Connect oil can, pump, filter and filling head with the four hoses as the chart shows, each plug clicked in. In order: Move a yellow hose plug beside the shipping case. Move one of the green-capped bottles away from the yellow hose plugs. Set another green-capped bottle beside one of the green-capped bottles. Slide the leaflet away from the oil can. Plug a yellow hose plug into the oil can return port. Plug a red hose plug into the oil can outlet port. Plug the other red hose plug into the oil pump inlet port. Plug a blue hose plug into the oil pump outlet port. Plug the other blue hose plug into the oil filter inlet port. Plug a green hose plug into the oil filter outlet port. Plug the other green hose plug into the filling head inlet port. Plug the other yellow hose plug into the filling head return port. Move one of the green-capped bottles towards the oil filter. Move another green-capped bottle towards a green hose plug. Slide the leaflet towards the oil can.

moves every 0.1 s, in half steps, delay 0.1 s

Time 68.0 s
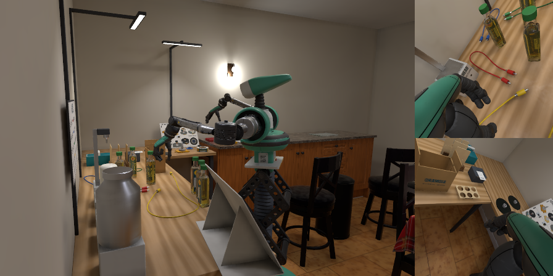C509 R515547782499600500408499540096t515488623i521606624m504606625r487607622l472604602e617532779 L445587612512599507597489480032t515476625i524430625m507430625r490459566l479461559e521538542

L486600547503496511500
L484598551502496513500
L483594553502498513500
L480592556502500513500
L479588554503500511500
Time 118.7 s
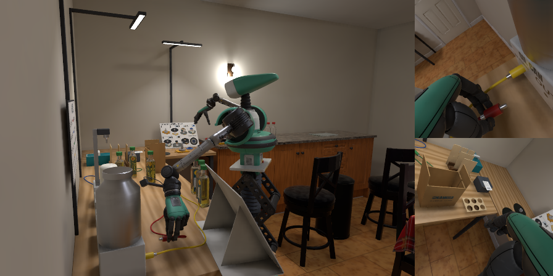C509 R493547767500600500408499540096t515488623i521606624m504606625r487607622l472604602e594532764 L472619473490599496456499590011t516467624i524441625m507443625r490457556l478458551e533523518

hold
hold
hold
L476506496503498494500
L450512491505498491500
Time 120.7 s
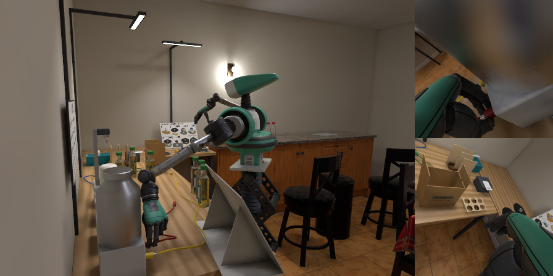C509 R493547767499600500408499540096t515488623i521606624m504606625r487607622l472604602e594532764 L456622469498600498453501588011t516467624i524441625m507443625r490457556l478458551e514534520

L484500502500492503500t504466484i496518493m498515492
L482502502500492500500t504465483i497519492
L480502500500494500500
L482502499i498520492m501516492
L480500500
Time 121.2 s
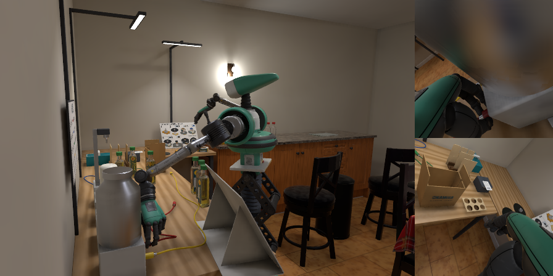C509 R493547768499600500408499540096t515488623i521606624m504606625r487607622l472604602e594532764 L454622469498600498447501585009t513465624i525440626m503442625r490457556l478458551e511536521

L480502500
L479506499
L477508501t507466484i496521492m501518491
L477508501
L476504499
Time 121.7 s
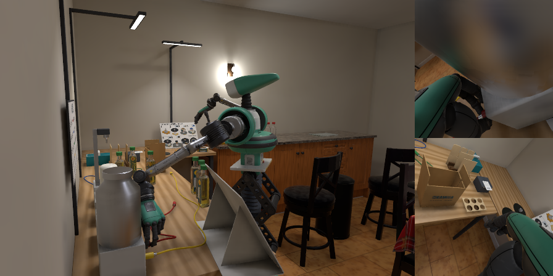C509 R494547768499600500408499540096t515488623i521606624m504606625r487607622l472604602e594532764 L453622468499600498447501585009t512464623i526440626m503441626r490457556l478458551e509537522

L477498498
L479498496500506503500t508466483i494522491m501520489
L480502495500508503500
L484506499
L479506499
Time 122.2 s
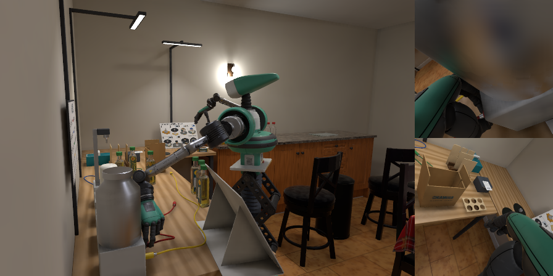C509 R494547768499600500408499540096t515488623i521606624m504606625r487607622l472604602e594532764 L453622468499600498449501586009t514465624i529441626m509441626r490457556l478458551e509536522

L476508499
hold
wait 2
L490502502
L500500506t504473489i493516494m496515493
L500500506t501491497i497505498m498505498
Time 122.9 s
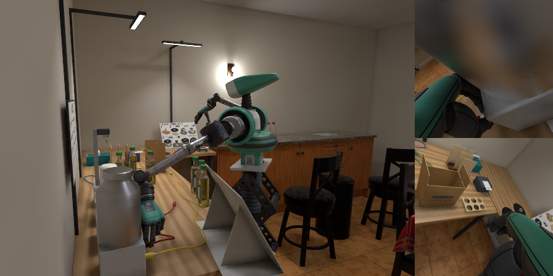C509 R494547768499600500408499540096t515488623i521606624m504606625r487607622l472604602e595532764 L453622468498600498449501586009t515465624i529440626m510441626r490457556l478458551e511535521

L500498506t499501500i500500499m500499500
Lt500501500i501499500m502499500
Lt499502500m501499500
Lt499503500i500499500m501498500
Lt500506500i499495499m500494499r500501501l500501501
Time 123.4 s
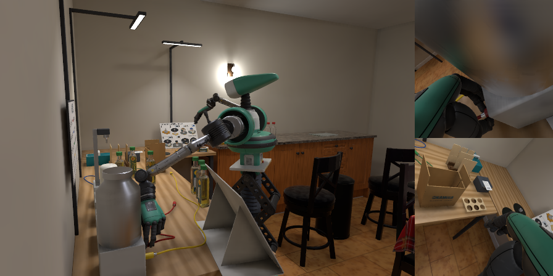C509 R493547768499600500408499540096t515488623i521606624m504606625r487607622l472604602e594532764 L454622469497600498450500587014t515467624i530437627m509438627r490457556l478458551e512535521

Lt500511500i496491498m500489498r500501502
Lt501508500m499489498r500502506l501502505
L500500500i496496499m497496499r500501504l501501504
L501496499i497500500m497501500r500501503
L506482503r500502503l500500505
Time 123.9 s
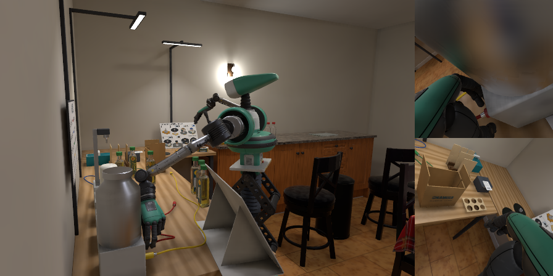C509 R493547767500600500408499540096t515488623i521606624m504606625r487607622l472604602e594532764 L453622469497600498450500587033t515476624i526428625m508428625r490459561l479460555e512535521

L513464504r500502503
L523454511r500501503
L533454515i500501500
L543454519r500499501
L546458519r500499501
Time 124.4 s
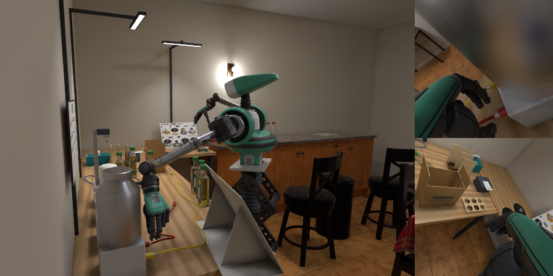C509 R493547767500600500408499540096t515488623i521606624m504606625r487607622l472604602e594532764 L459613471497600498450501587032t515477624i524430625m506430625r490461564l478460559e522528518

L531474513r500499501
L511490505r500499501
Lr500500501
hold
hold
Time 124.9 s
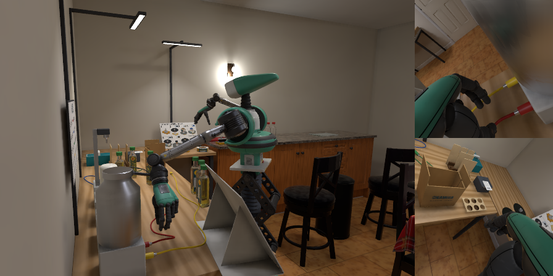C509 R493547767500600500408499540096t515488623i521606624m504606625r487607622l472604602e594532764 L464608473497600498450500587032t515477624i524430625m506430625r490460566l478460560e527525518

hold
Ri501500500r500492501l500499501
Ri502500500m501500500r500462496l502480507
Rm502500500r502437471l505448499
Ri502500500m502500500r502445450l507437472 L500500500
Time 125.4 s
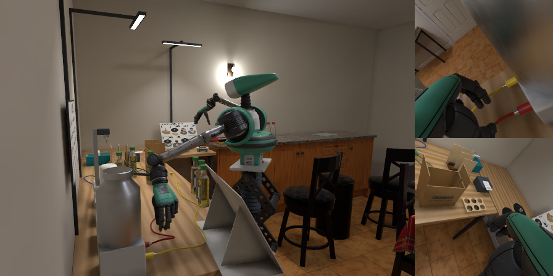C509 R493547767500600500408499540096t515488623i522605624m504606625r487583622l473593607e594532764 L464608473497600498450500587032t515477624i524430625m506430625r490460566l478460560e527525518

Rr502471450l505457453
Rr501494474l502484460
Rl500499483
Rr501500498l501500497
R507510498499508499500t500505501i500492501m500494500r500501496l501501497 L500480503500502500500e513502498
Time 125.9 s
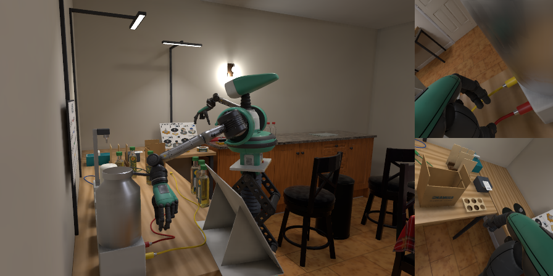C509 R493547767500600500408499540096t515488623i524605624m506606625r490540570l478538563e594532764 L464608473497600498450500587032t515477624i524430625m506430625r490460566l478460560e527525518

R518528495498522496500t500511501i500486501m500489500 L497444509500506500500
R530544495497534494500t500511501i500486501m500488500r500500498 L495416517500510500500
R535548495497538494500t500513500i500489500m500488500l500500499 L492408526500516500500
R532548495497538494500t500512500i500489500m500488500 L490414537500522500500
R530548492497538494500t500513500i500489500m500488500 L484420546500526500500
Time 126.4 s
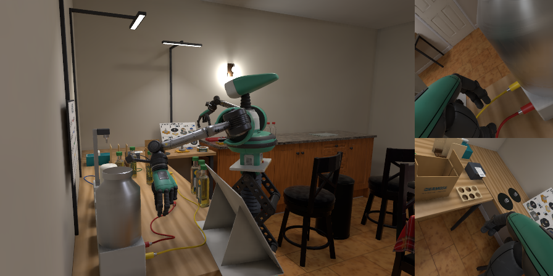C509 R499556766503600498420503560073t515502624i524588626m506592625r490540566l479539560e599534763 L463592477497600498458500591032t515477624i524430625m506430625r490460566l478460560e535522518

R528548494496538493500t500513500i500489500m500488500 L480426553501532499500
R528546494494538494500t500512500i500488500m500488500 L479432560501536499500
R527544495496538496500t500510500i500495500m500488500 L479438563501538499500
R527542495496538496500t500508500i500494500m500495500 L479444566500538500500
R527542495496538496500t500502500m500495500 L478452567500538500500
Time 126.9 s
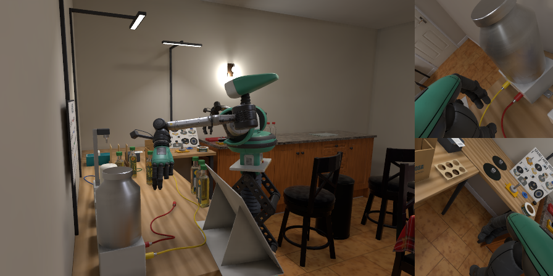C509 R506567765505600493445509583038t515520624i524573626m506573625r490540566l479539560e601535762 L458574492497600499486501599032t515477624i524430625m506430625r490460566l478460560e541518519

R525542494496538496500t500503500 L476458566501538499500
R527542495496538496500t500504499i500497499m500496499l500500499 L476464566501540499500
R525540494496538496500t501517496i499490498m500491497r500500498l500500498 L476466566501540499500
R527540495497538497500t500503500i500498500m500498500r500500499l500500499 L478468567501540501500e504508498
R527538495497538497500t500497501i500502501m500502501r500500501l500500501 L478470567501538501500e500510497
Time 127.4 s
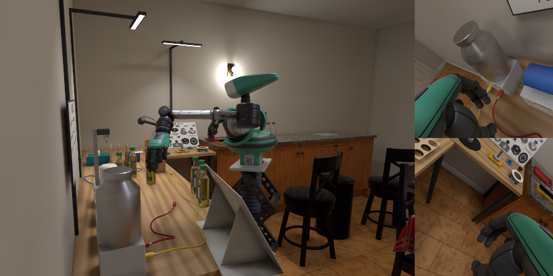C509 R513578763504599487476513596020t516531623i523565624m506566624r490540565l478539559e601535762 L452564509498600500520501598032t515477624i524430625m506430625r490460566l478460560e543518519

R527538495496538499500r500500501 L478474567500538500500e494508497
R525538494496538499500i500503500 L478476567501540499500
R527538495497538497500 L476478566501540499500
R527536495497538497500 L476478566500540500500
R527534495496538499500 L478480567500538500500
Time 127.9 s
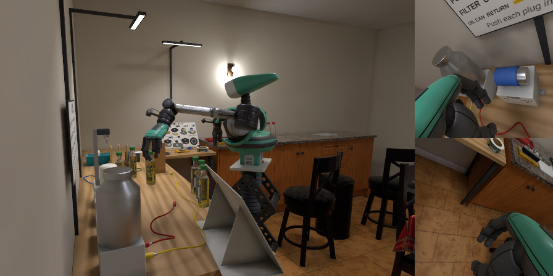C509 R519588762501599484509516598030t515524624i524570625m506570625r490540566l478539560e601535762 L446558526499600501552500585032t515477624i524430625m506430625r490460566l478460560e540519519

R527534495496538499500 L479482566500538500500
R530534495496540499500 L478482567500540500500
R530532495497540497500 L478482567500540500500
R530532495497538497500 L478484567503538500500
R528530494496538499500 L478486564501538501500
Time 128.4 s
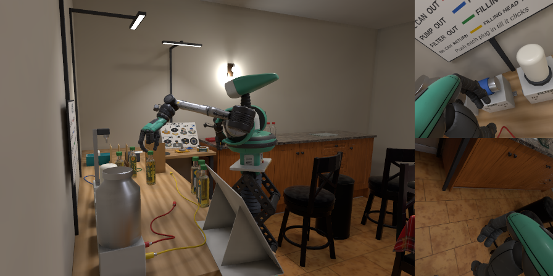C509 R526597760495598481542519589030t515524624i524570625m506570625r490540566l478539560e602536762 L441554543499600500578500562032t515477624i524430625m506430625r490460566l478460560e534522518

R523524497497530500500 L476488566500540500500
R513512498500516500500 L478488567500540500500
L478490567500538500500
L476490566500538500500
L478492564500540500500
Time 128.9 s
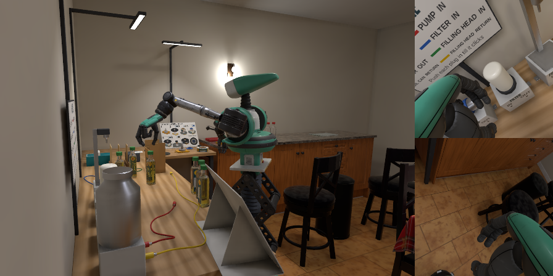C509 R530601760492598481557520580031t515524624i524570625m506570625r490540566l478539560e602536762 L435551560500600500595500532032t515477624i524430625m506430625r490460566l478460560e524525519

L479492566500540500500
L478492567501538501500
L478492567500538500500
L478494567500538500500
L478496567500540500500
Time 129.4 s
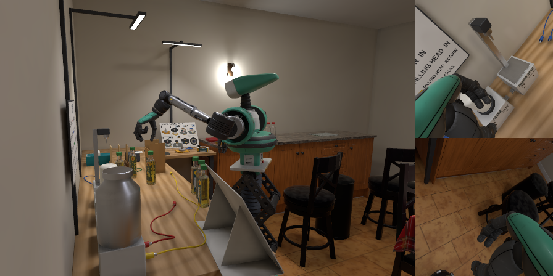C509 R530601760492598481557520580031t515524624i524570625m506570625r490540566l478539560e602536762 L429549576500600500600500498032t515477624i524430625m506430625r490460566l478460560e511529522

L476498566501540501500
L479496566501540501500
L483498553500530500500
L491498527500516500500
hold
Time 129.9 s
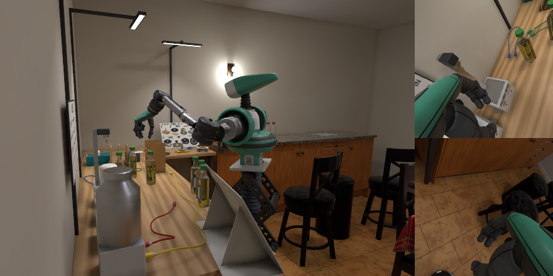C509 R530601760492598481557520580031t515524624i524570625m506570625r490540566l478539560e602536762 L424548592501600499594499467032t515477624i524430625m506430625r490460566l478460560e499534527

hold
hold
hold
hold
B500501503
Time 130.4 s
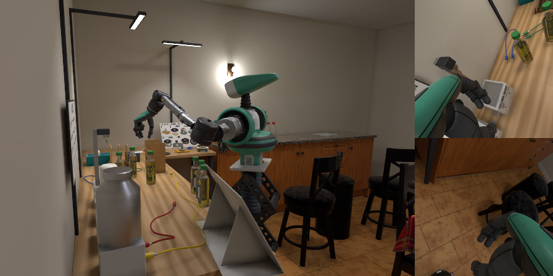C509 R530601760492598481557520580031t515524624i524570625m506570625r490540566l478539560e602536762 L424548592500600500594500467032t515477624i524430625m506430625r490460566l478460560e500534527

B498504512
B496509525
L501500496 B494514538
B492519550
B489523561
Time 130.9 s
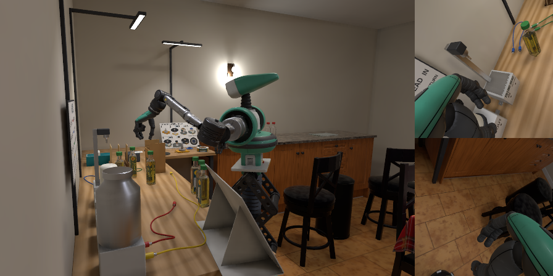C509 R518601751494598480548520585031t515524624i524570625m506570625r490540566l478539560e590536760 L430548573500600500597500477032t515477624i524430625m506430625r490460566l478460560e512534515

B488526570
B487528577
B486529581
B485529582
B486529580
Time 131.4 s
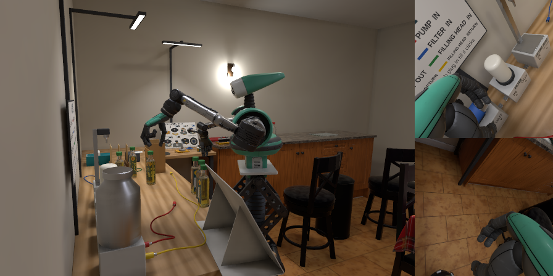C509 R493601719500598480524520595031t515524624i524570625m506570625r490540566l478539560e560536748 L454548525500600500600500503032t515477624i524430625m506430625r490460566l478460560e549534491

B487528577
B488526571
B489522562
B491519551
B494514539
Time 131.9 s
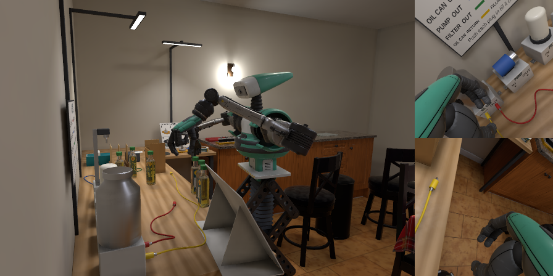C509 R478600687504598481501519598031t515524624i524570625m506570625r490540566l478539560e536536731 L487548489500600500596500527032t515477624i524430625m506430625r490460566l478460560e586534479

B496510526
B498505513
B500504509
B502506516
B503511530
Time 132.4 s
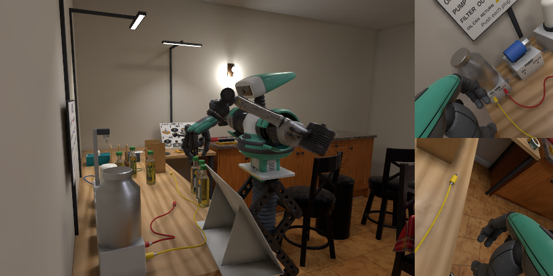C509 R474601678506598480495520598031t515524624i524570625m506570625r490540566l478539560e530536725 L496548481500600500594500533032t515477624i524430625m506430625r490460566l478460560e596534477

B504516543
B505521554
B506526564
B506529572
B507530578
